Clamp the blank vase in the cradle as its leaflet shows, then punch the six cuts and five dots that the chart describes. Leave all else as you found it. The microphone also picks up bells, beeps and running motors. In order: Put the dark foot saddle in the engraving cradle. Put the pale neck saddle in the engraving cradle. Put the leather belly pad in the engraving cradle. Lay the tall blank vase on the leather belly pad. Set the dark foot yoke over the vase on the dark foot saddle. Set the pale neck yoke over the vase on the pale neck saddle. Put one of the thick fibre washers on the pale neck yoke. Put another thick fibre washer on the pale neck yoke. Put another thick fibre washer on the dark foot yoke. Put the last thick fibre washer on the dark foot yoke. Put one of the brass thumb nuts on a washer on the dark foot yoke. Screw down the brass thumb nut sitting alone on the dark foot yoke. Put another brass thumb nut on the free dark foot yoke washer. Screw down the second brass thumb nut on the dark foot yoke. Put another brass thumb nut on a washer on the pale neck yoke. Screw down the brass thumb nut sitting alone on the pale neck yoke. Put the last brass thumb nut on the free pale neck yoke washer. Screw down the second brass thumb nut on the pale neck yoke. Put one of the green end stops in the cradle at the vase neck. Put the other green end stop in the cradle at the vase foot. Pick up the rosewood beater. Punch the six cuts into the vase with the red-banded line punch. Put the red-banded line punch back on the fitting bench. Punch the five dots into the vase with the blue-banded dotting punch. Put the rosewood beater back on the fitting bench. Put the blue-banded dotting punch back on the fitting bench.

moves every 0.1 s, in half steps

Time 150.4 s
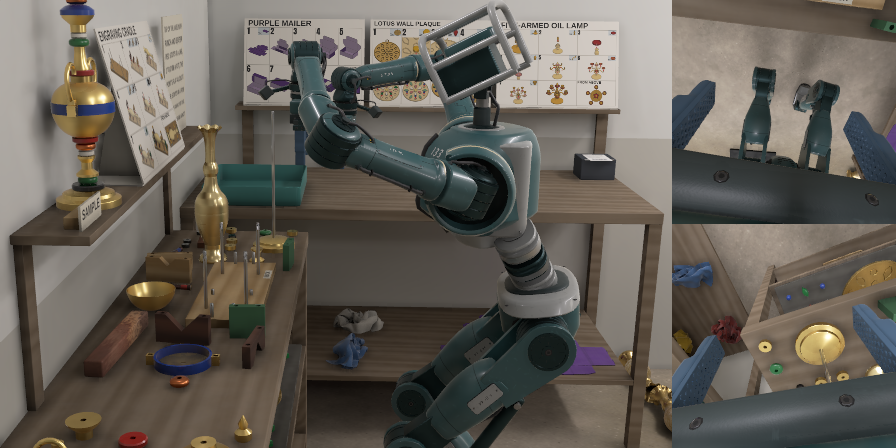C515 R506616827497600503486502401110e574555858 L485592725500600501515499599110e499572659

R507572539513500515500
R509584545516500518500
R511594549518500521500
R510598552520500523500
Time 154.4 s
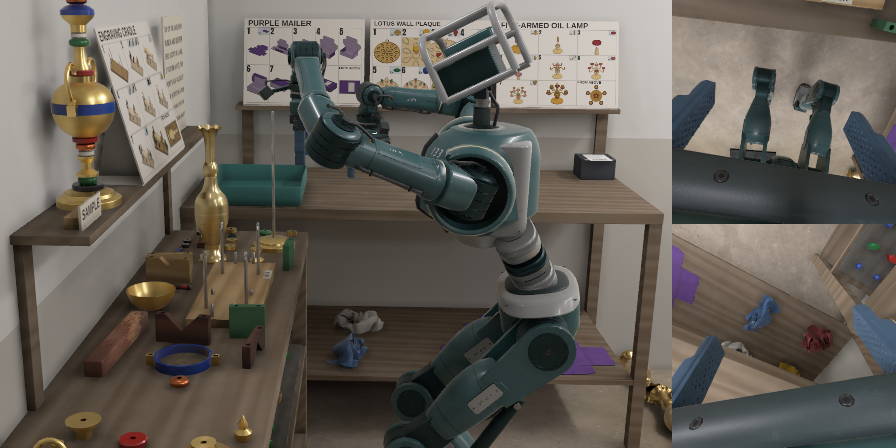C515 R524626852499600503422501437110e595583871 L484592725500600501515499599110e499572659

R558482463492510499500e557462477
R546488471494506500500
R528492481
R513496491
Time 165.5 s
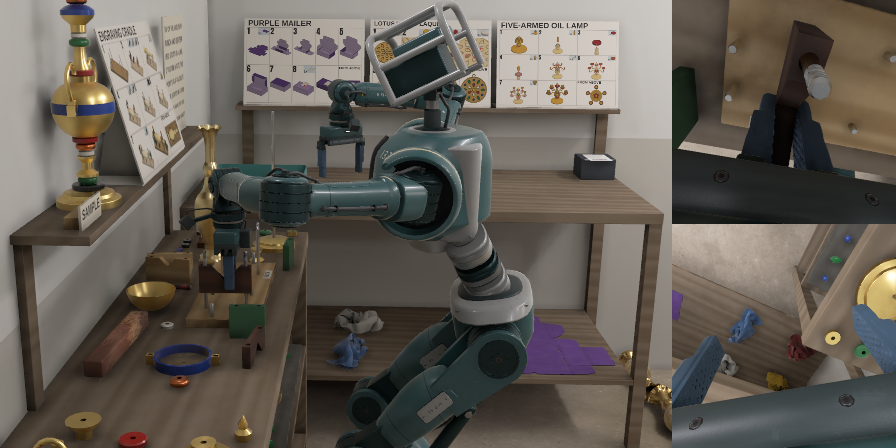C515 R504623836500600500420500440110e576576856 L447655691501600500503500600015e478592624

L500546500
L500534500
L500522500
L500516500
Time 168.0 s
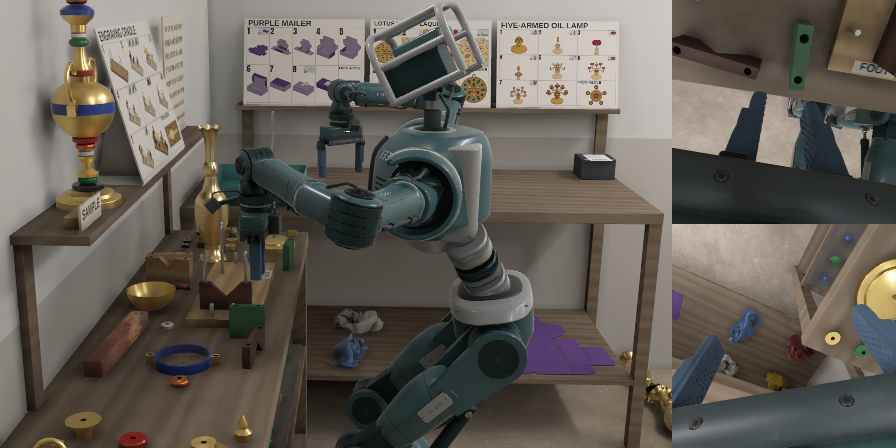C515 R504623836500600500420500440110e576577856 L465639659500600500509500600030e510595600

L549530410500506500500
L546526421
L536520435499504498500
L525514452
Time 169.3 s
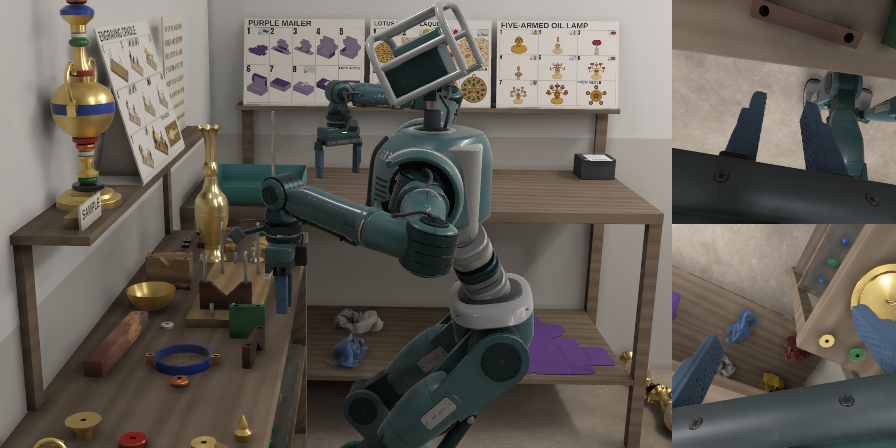C515 R501623832500600500422500438110e573576854 L478645634500600500511500599030e538603591

B500526535
B500531541
B500534545
B500536546
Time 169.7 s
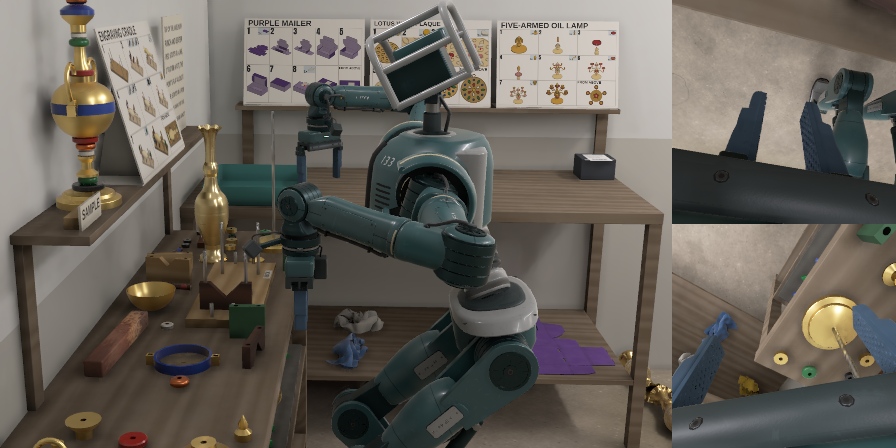C515 R488623813500600500429500430110e557577843 L487645613500600500500500600030e552603578

B500535546
B500534545
B500530540
B500526534
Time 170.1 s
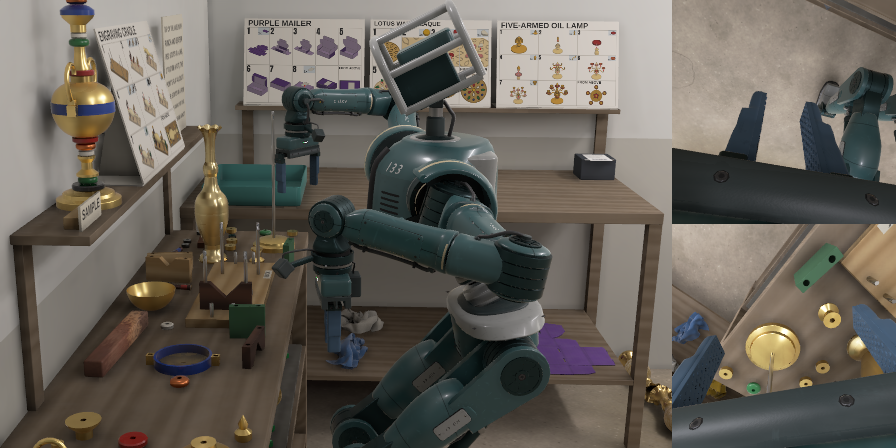C515 R476623789500600500439500421110e540577827 L501645590500600500487500599030e570603564

B500520526
B500513518
B500506509
B501504506
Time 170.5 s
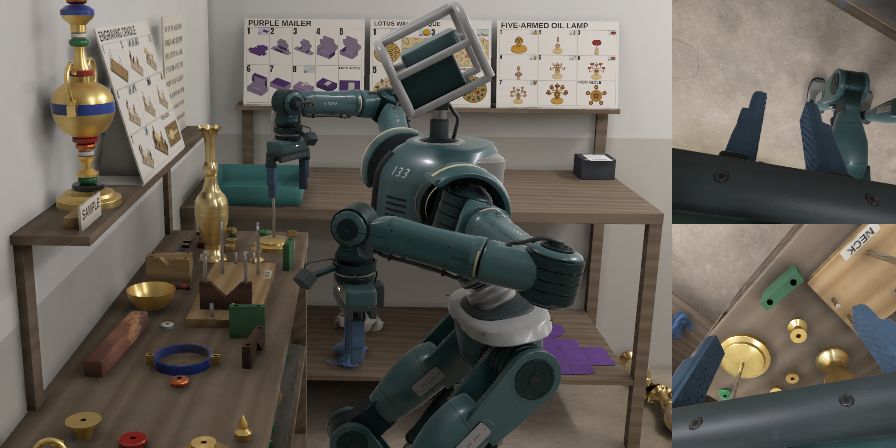C515 R472623778500600500443500418110e534576820 L508645581500600500481500598030e579603559

B504508512
B506516523
B508523534
B509529543
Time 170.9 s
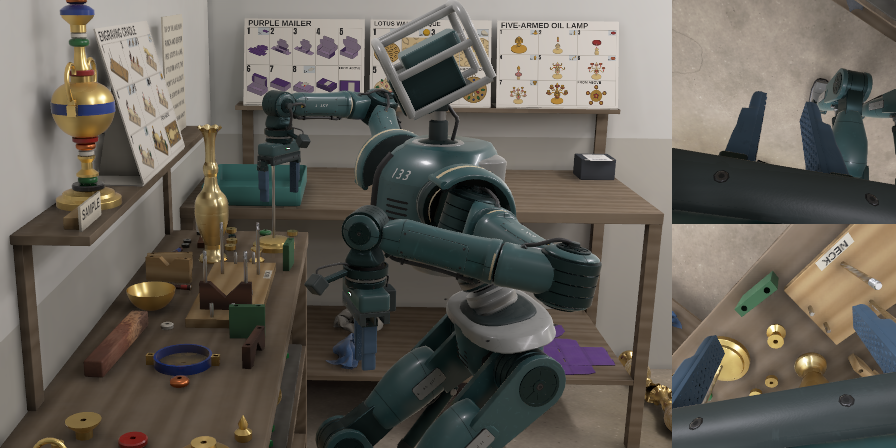C515 R466623767500600500448500414110e525576812 L513645573500600500476500597030e585603554

B511533548
B511535550
B511536551
B511534549
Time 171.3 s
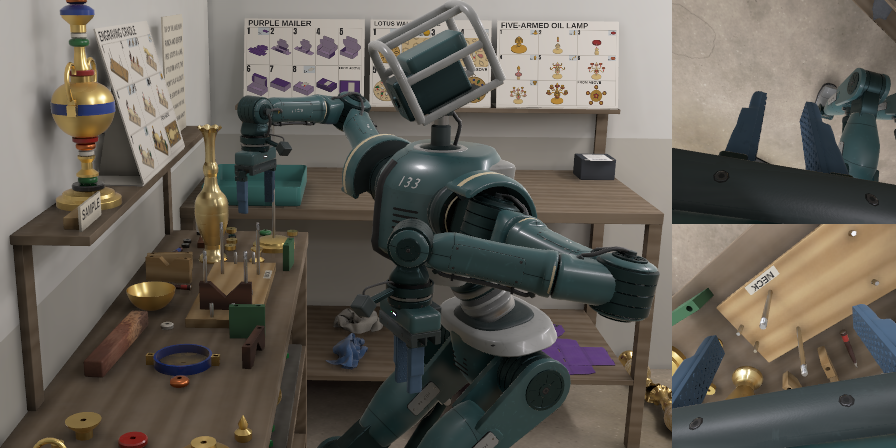C515 R455623738500600500461500408110e507577792 L530645552500600500462500593030e603603545

B510530544
B508524536
B506518527
B504511517
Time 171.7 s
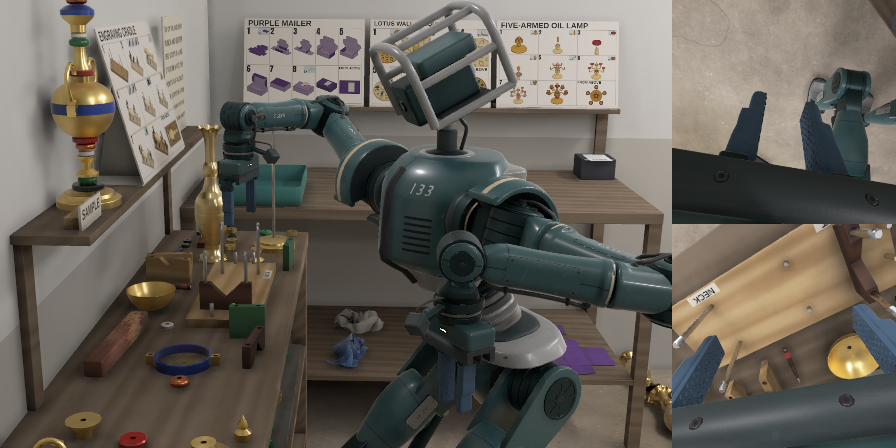C515 R449623715500600500471500404110e495576774 L544645539500600500452500588030e618603539

hold
hold
hold
hold
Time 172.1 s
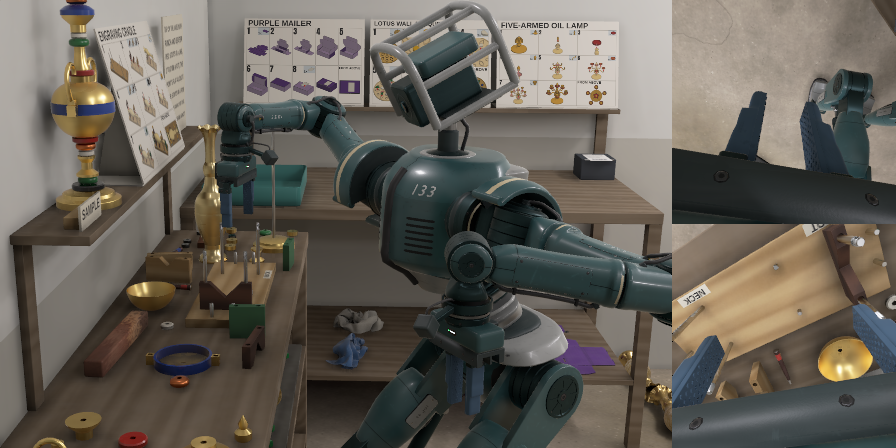C515 R448623713500600500472500404110e494576772 L545645538500600500451500587030e619603539

hold
hold
R489502518501500504460
R477504538502498509460
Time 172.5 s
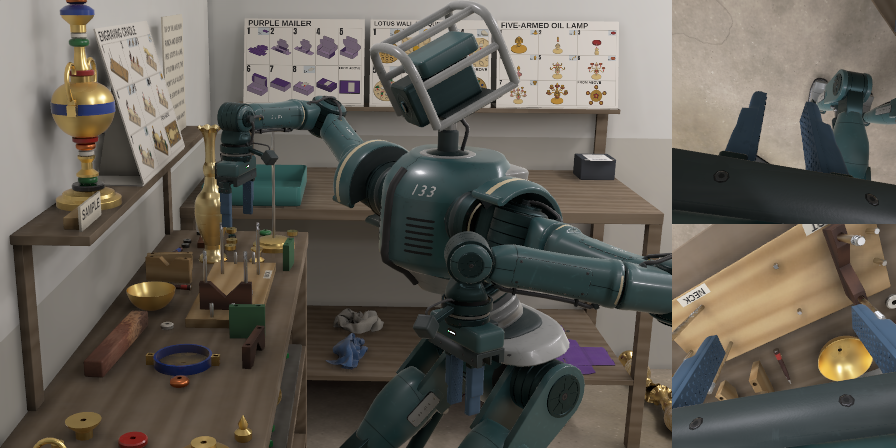C515 R448623714499600500473500404104e495576772 L545645538500600500451500587030e619603539

R464506560503498513460
R453510577504496517460
R445512590506496519460
R443512596505496522460
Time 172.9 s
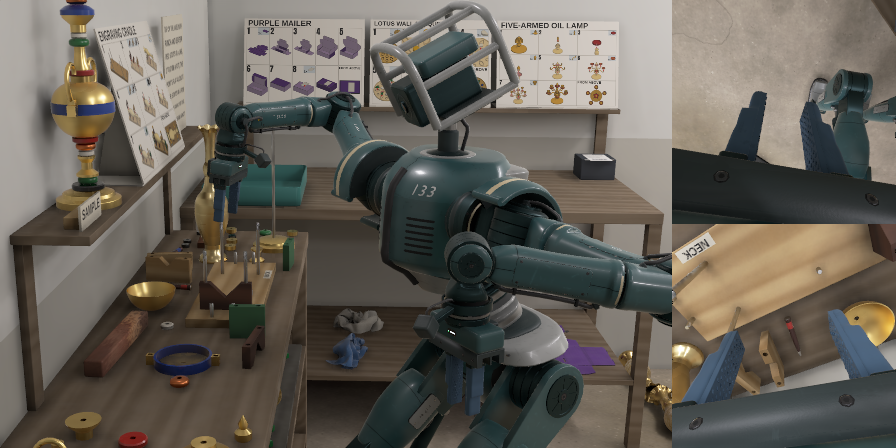C515 R439625728488599502475499403068e504574774 L545645538500600500451500587030e619603539

R439518598508496525466
R437528589508494525500
R437552568507494526500
R442574542507494526500
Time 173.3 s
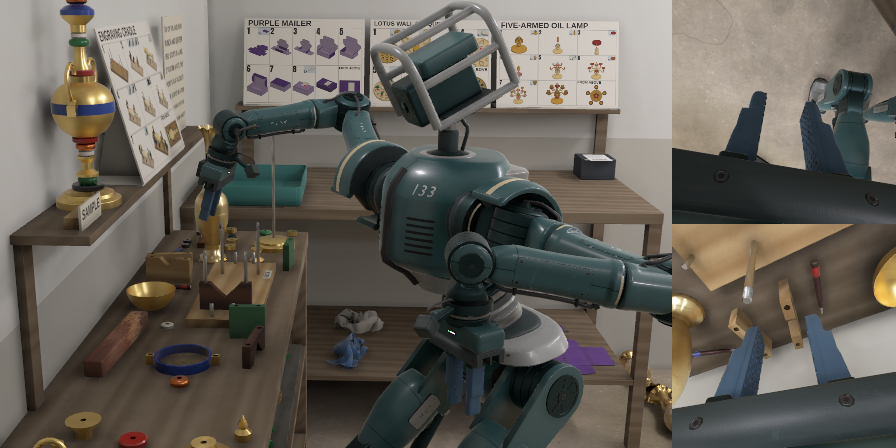C515 R425632747471595506479499402034e509574775 L545645538500600500451500587030e619603539

R453578519505496522500
R464570504504496517500
R475550498503498513500
R486532496502498509500
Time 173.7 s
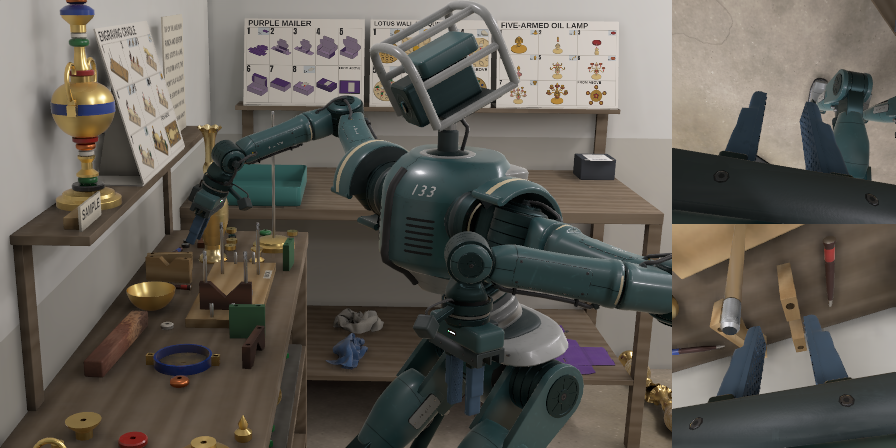C515 R417646749459591508481500402034e506577775 L545645538500600500451500587030e619603539

R495516497
hold
hold
R492514499499500496500
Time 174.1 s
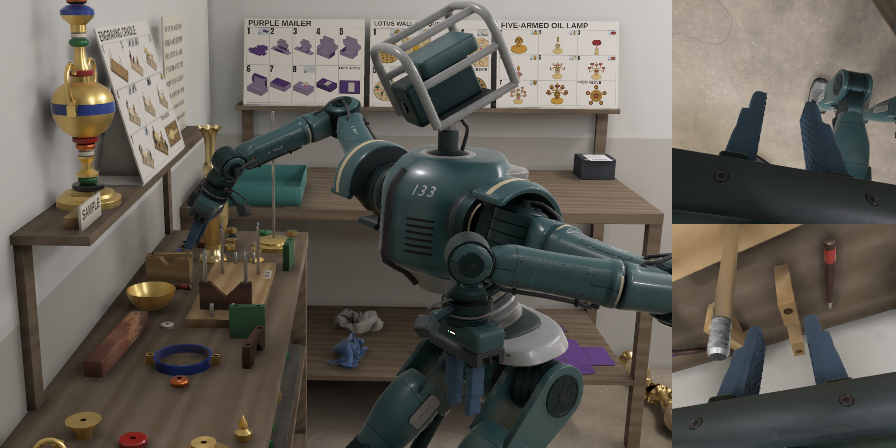C515 R417648749457590508482500402034e505577775 L545645538500600500451500587030e619603539

R483532502499502493500
R473552502498502489500
R466564503497502484500
R461564504496502477500
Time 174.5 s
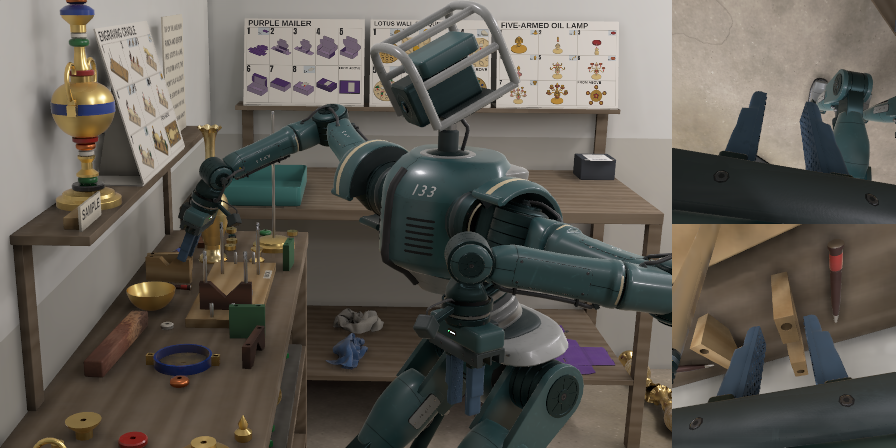C515 R411657749464593507481500402034e496583775 L545645538500600500451500587030e619603539

R464554504494502471500
R476534502494502468500
R487520500494500468500
R494510500494500471500
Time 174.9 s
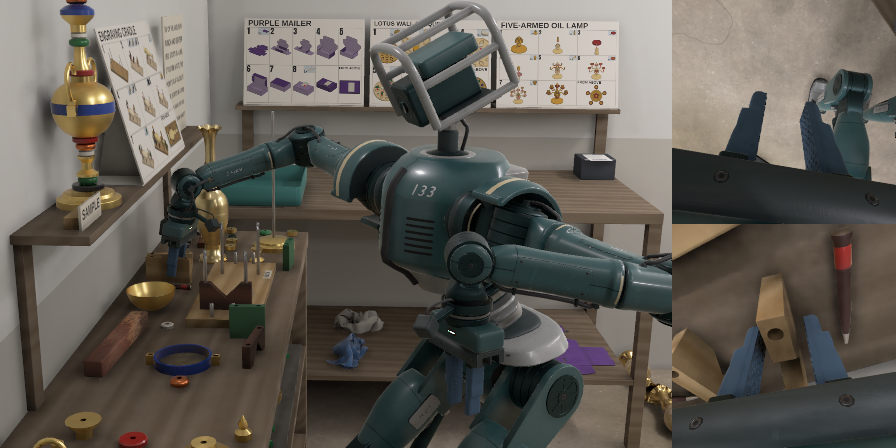C515 R406665750486599503480500402034e483595771 L545645538500600500451500587030e619603539

R499508498495500475500
R500508500496500483500
R500506500498500489500
R500504500
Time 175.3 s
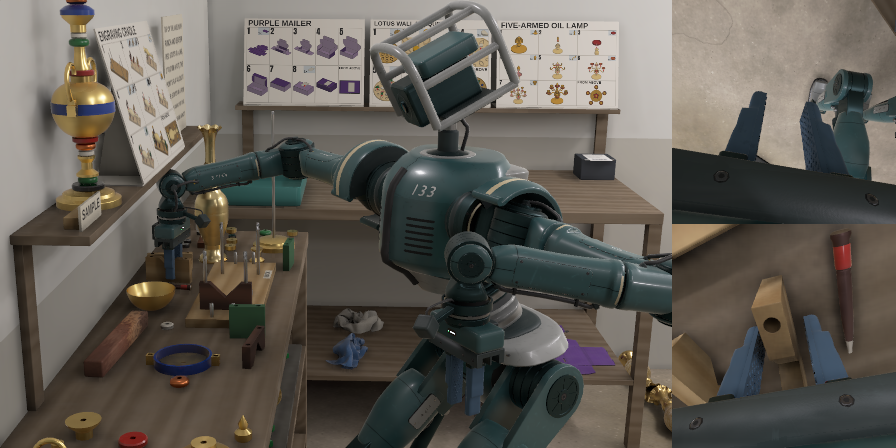C515 R406667750500600500480499402034e478601769 L545645538500600500451500587030e619603539

hold
hold
R500500500500500500466
hold
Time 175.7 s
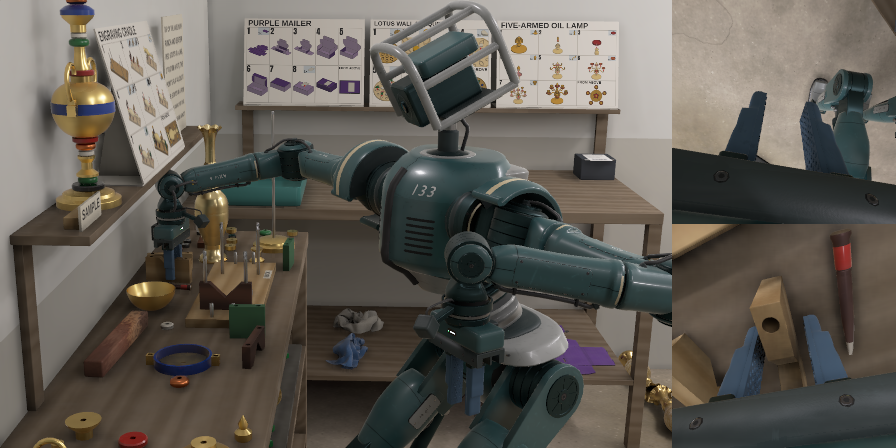C515 R406667750500600500480500402029e478601768 L545645538500600500451500587030e619603539

hold
hold
hold
hold
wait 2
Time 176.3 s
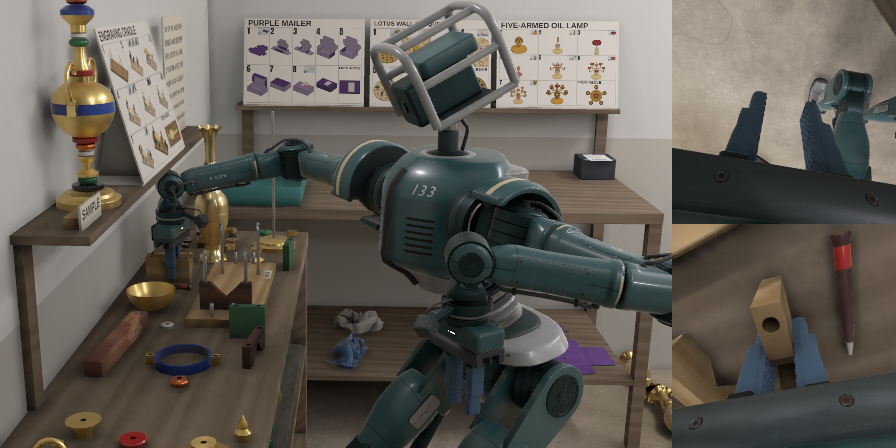C515 R406667750500600500480500402016e478601768 L545645538500600500451500587030e619603539

R500494500501500507500
R498490501503500516500
R501488502507500523500
R503488500508500530500
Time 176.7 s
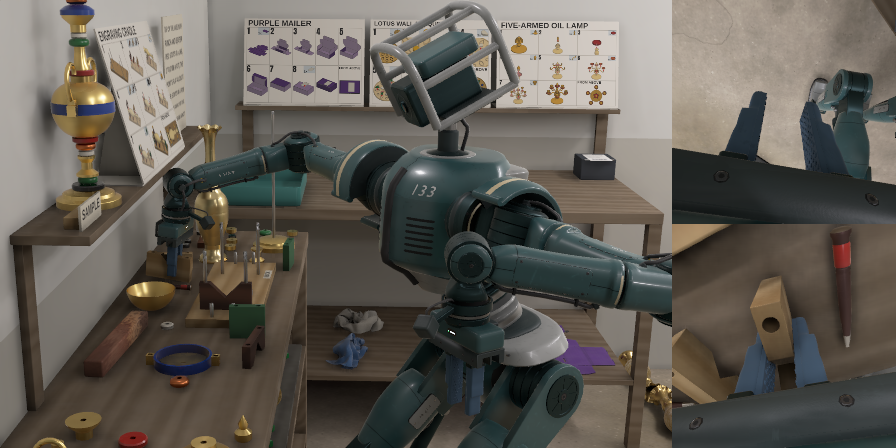C515 R406666750488599503480501402016e481597770 L545645538500600500451500587030e619603539

R510482499507500536500
R517470498507500536500
R526440493506500532500e567442516
R532410491504500526500
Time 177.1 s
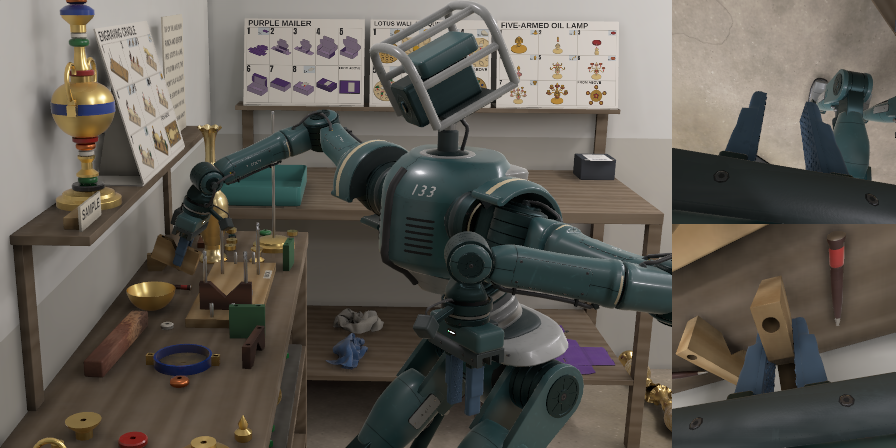C515 R410656749464593508480501402016e493585774 L545645538500600500451500587030e619603539

R536396493502498511500
R539396496500494497500
R541398496497492481500
R547398496495488473500
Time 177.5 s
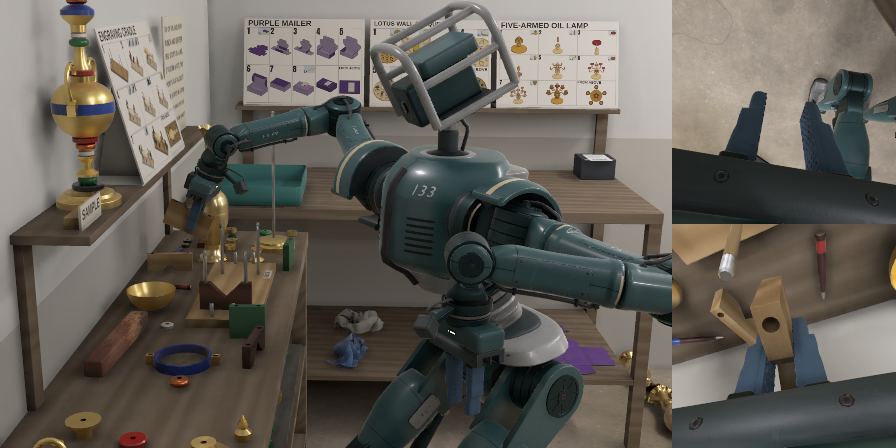C515 R418635748467594506484501401016e504577775 L545645538500600500451500587030e619603539

R552400500495486467500
R560406509495488467500e504494499
R573426524495490470500
R585450540495490473500
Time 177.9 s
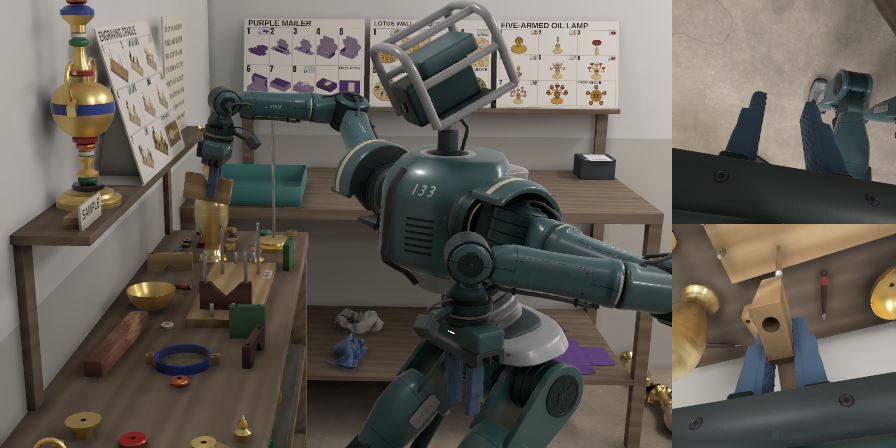C515 R432618751487599502492501400016e508574775 L545645538500600500451500587030e619603539

R595476555496492477500
R591498556498494483500
R565530542500496487500
R535550522499496490500
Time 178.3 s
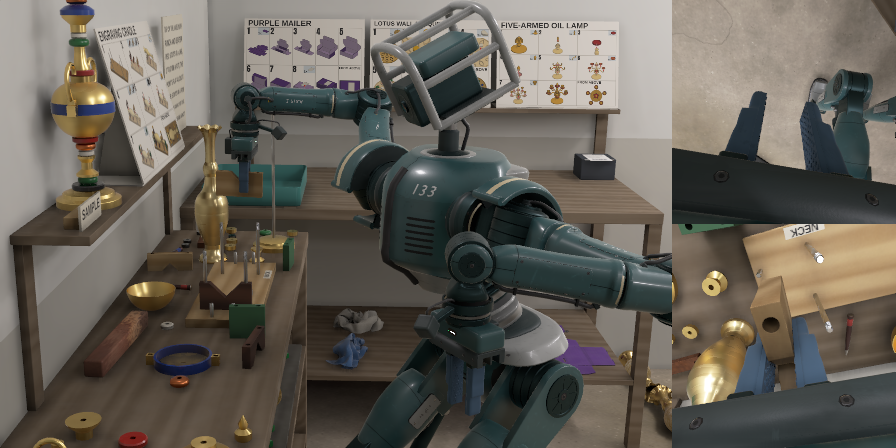C515 R448620761498600500496500400016e522572775 L545645538500600500451500587030e619603539

R512550508
R504536505
R501516502
R500506500
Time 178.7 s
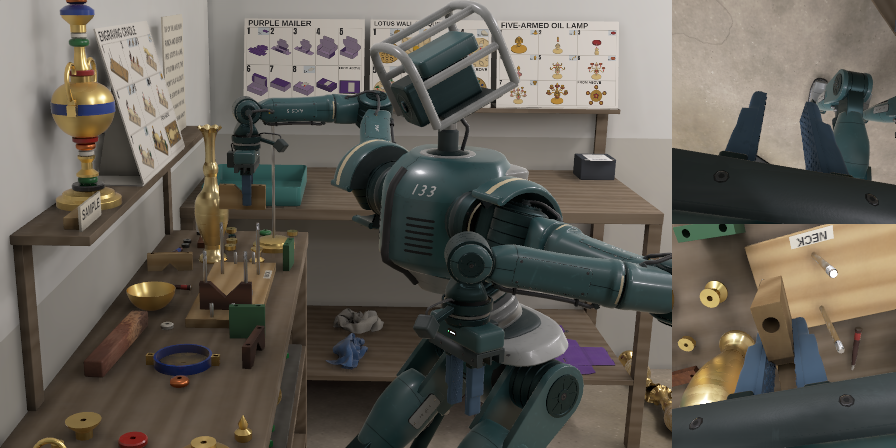C515 R449626762499600500497500400016e523573776 L545645538500600500451500587030e619603539

hold
hold
R499500480
R499502462500500497500
R498504446500498497500
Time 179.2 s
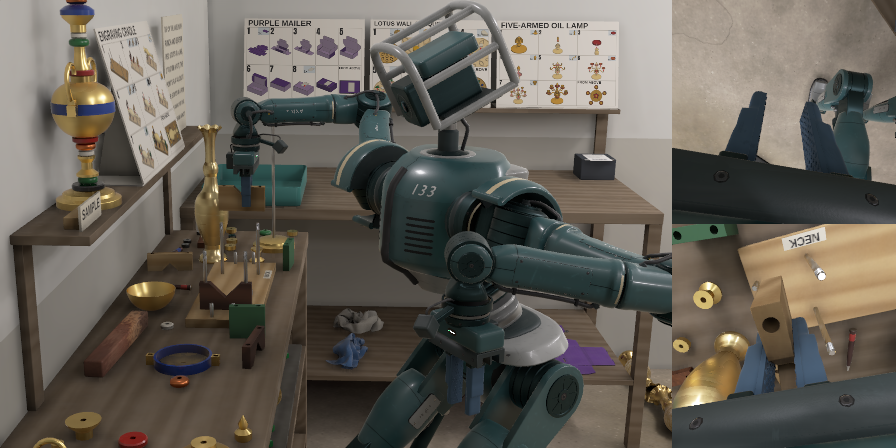C515 R449627758500600500497500400016e522573776 L545645538500600500451500587030e619603539

R499506443
R498510457
R499516477
R499518493
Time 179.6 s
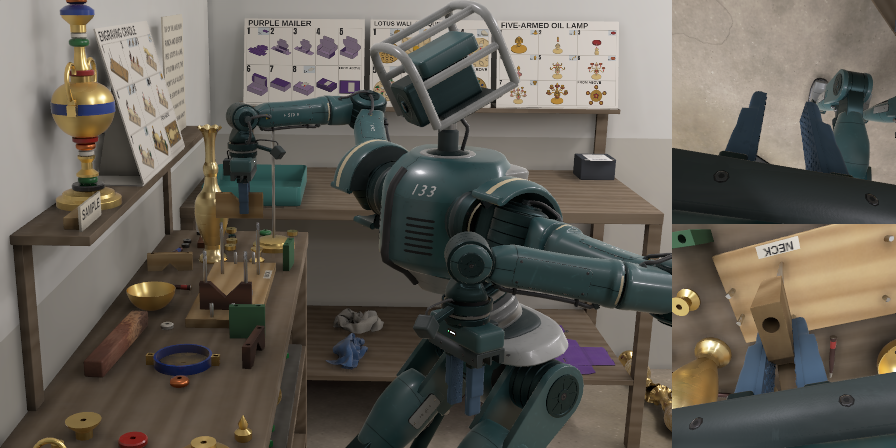C515 R448629750501600500497500400016e518573776 L545645538500600500451500587030e619603539

R502516499
R500514500
R500514500
hold
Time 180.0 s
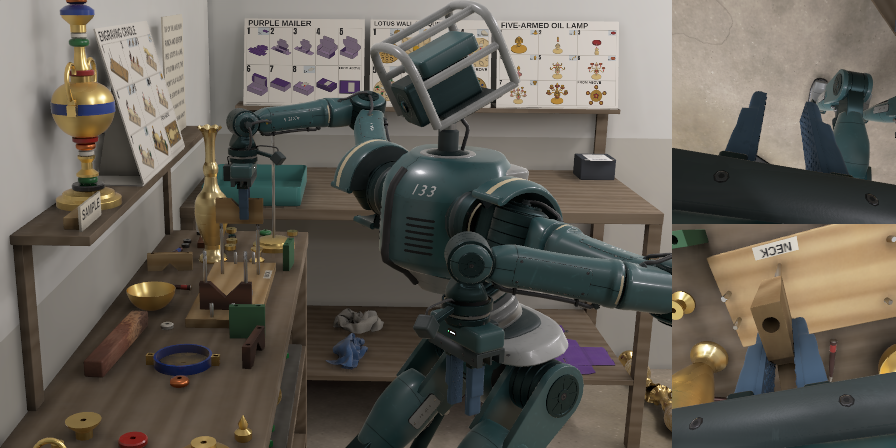C515 R448632749500600500497500400016e518574776 L545645538500600500451500587030e619603539

hold
hold
R501512502
R501524502500500497500
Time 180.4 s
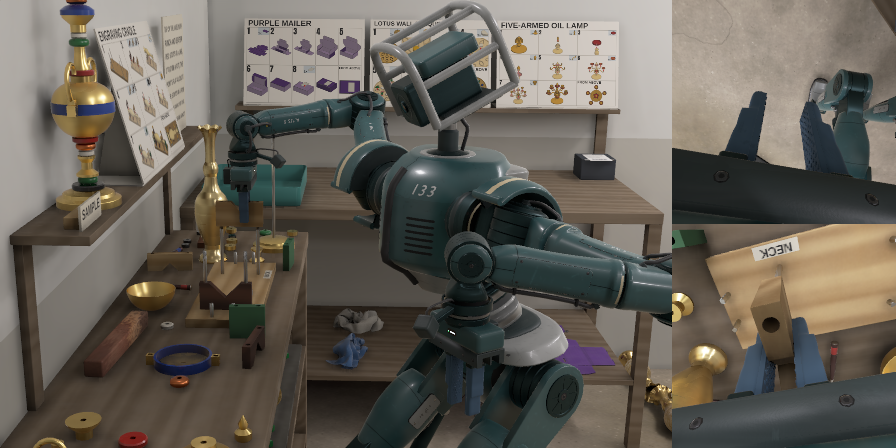C515 R448634749500600500497500400016e518574776 L545645538500600500451500587030e619603539

R503538500
R503548500
R503558500
R503564500
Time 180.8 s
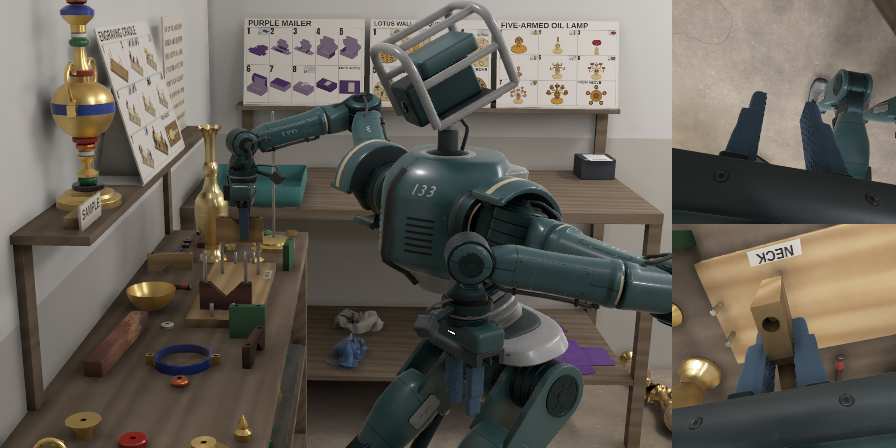C515 R448644749501600500497500400016e517575776 L545645538500600500451500587030e619603539

R503566500
R503566500
R504560502
R504552502
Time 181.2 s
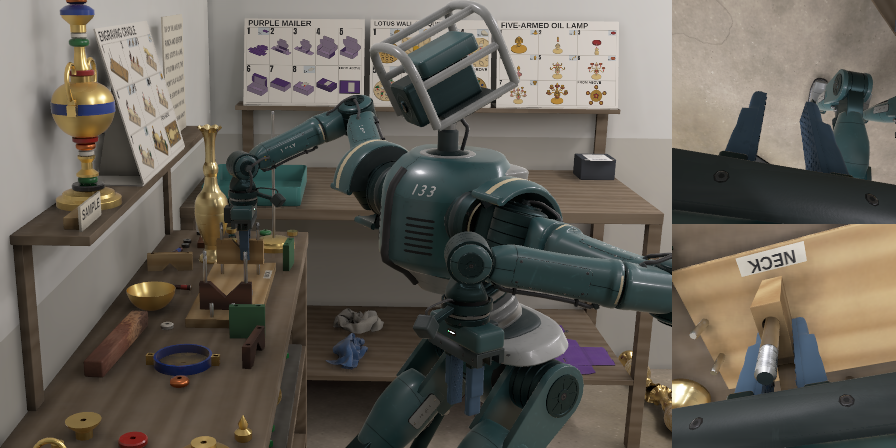C515 R448657749501600500498500400016e513576776 L545645538500600500451500587030e619603539

R504538502
R504524502
R504518502
R504518502
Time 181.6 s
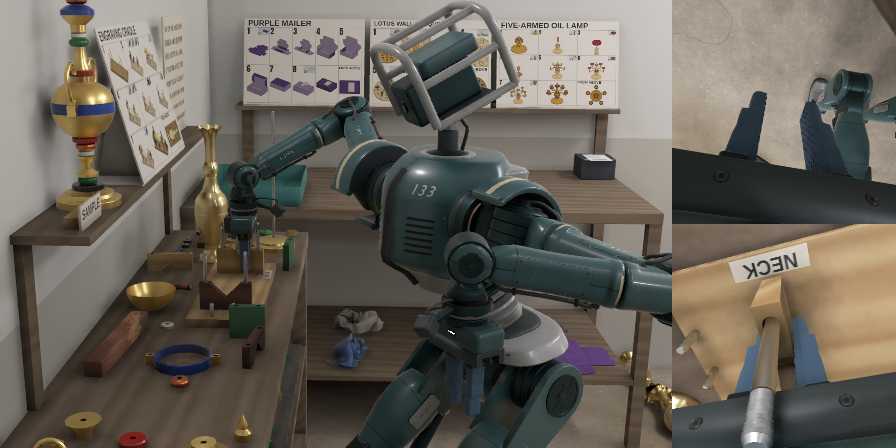C515 R448662749501600500498500400016e511577776 L545645538500600500451500587030e619603539

hold
hold
R506506500
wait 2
R504510502
R504516502
R504520502503500500500
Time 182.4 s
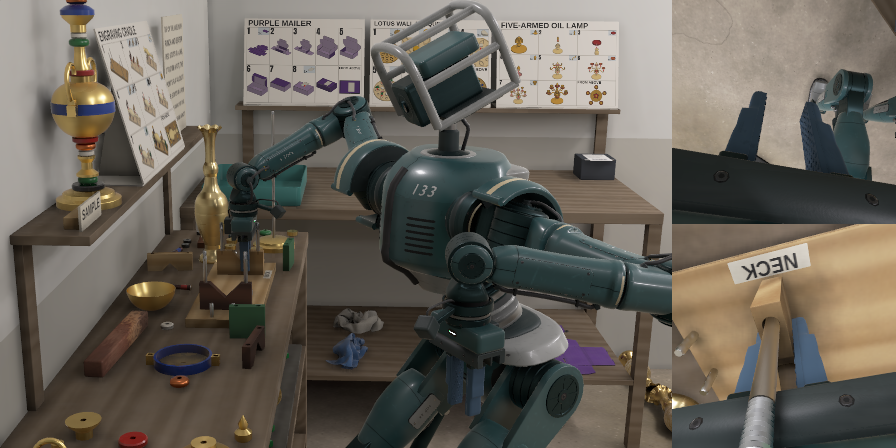C515 R448663749501600500497500400016e511577776 L545645537500600500451500587030e619603539

R500502500500500500500
R501500502
hold
hold
hold
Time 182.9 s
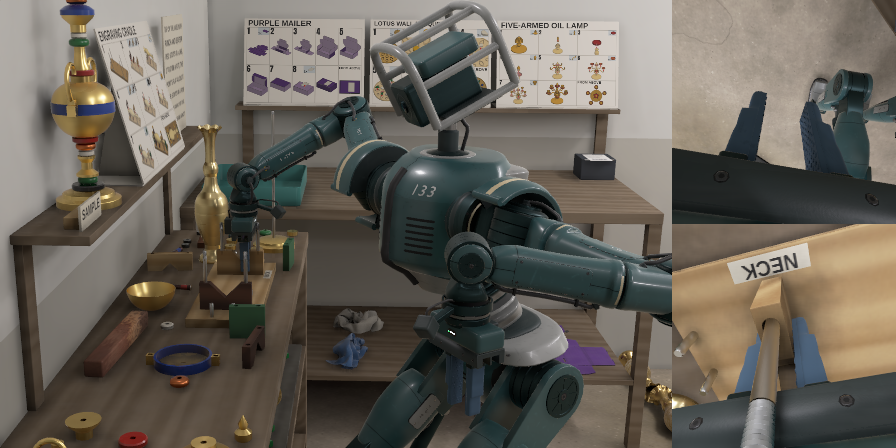C515 R448663749501600500498500400016e511577776 L545645538500600500451500587030e619603539

hold
R504500502502500499515
hold
hold
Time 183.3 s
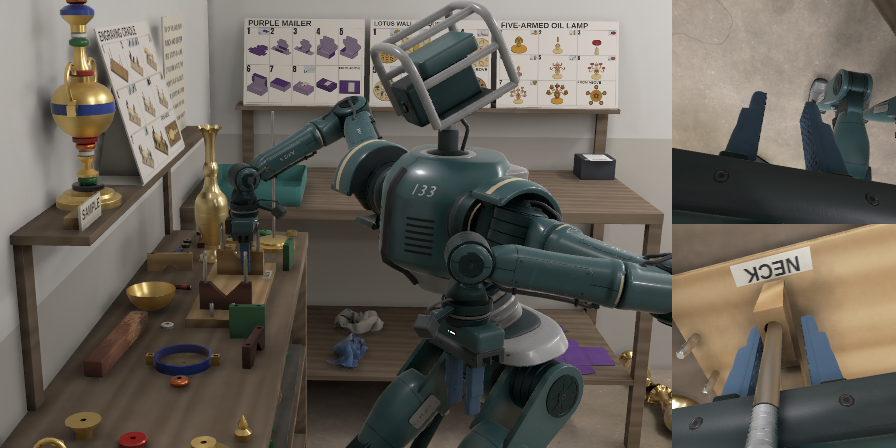C515 R449663750501600500498500400031e511577776 L545645538500600500451500587030e619603539

R500500500
R500498500
R500484500
R500464500
R499440498
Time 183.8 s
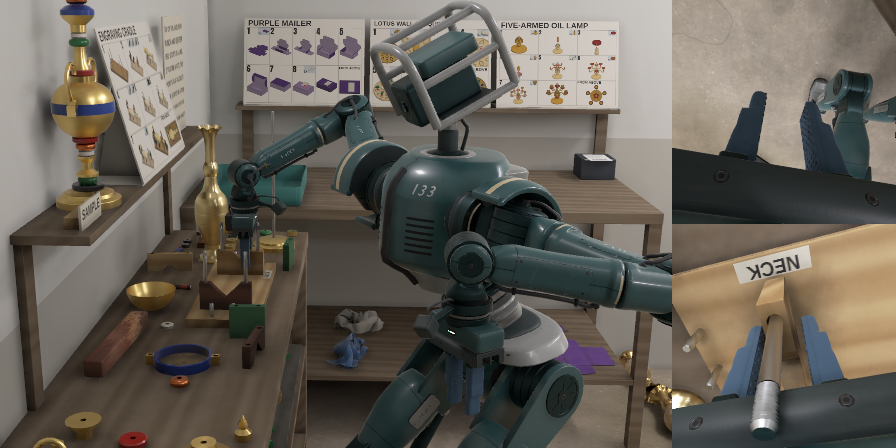C515 R449659750501600500498500400031e512576776 L545645538500600500451500587030e619603539

R499422498
R500406500
R500400500500502500516
R504398499499504498500
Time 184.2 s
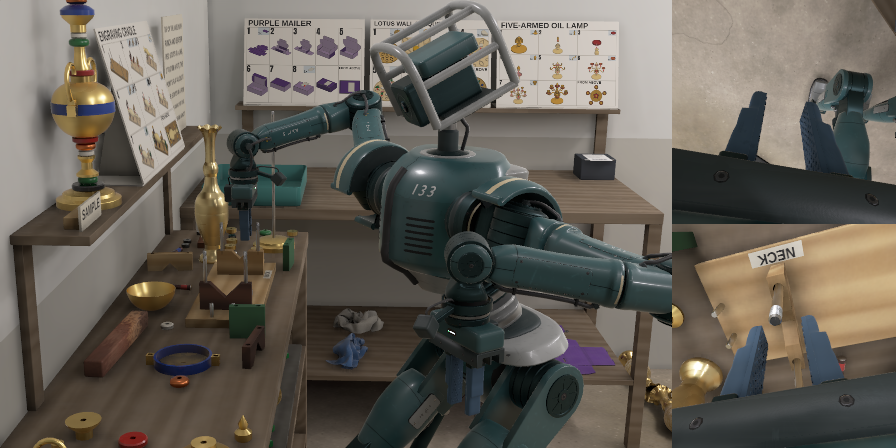C515 R449641750501600501497501400031e517573775 L545645538500600500451500587030e619603539

R511408498499508496500
R524440498497518490500
R534476497494528487500
R540498497494534484500
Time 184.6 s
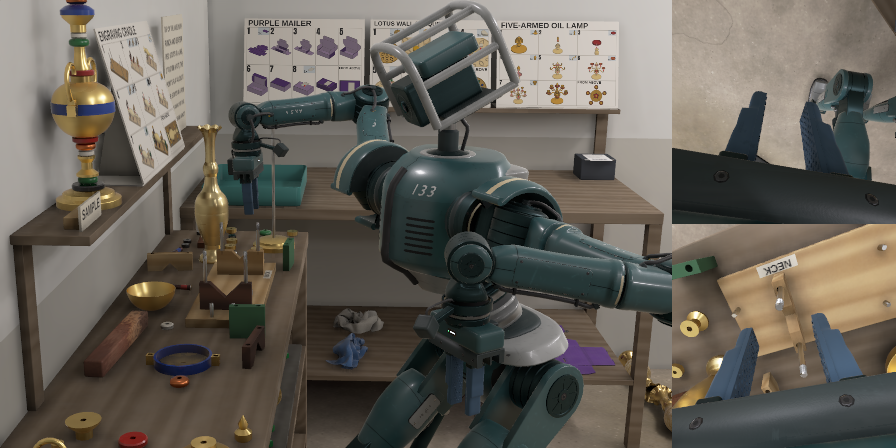C515 R453627749506600498485499401047e521570774 L545645538500600500451500587030e619603539

R543502498494534484500
R544500496494532484500
R543498495493532485500
R543498495491532484500
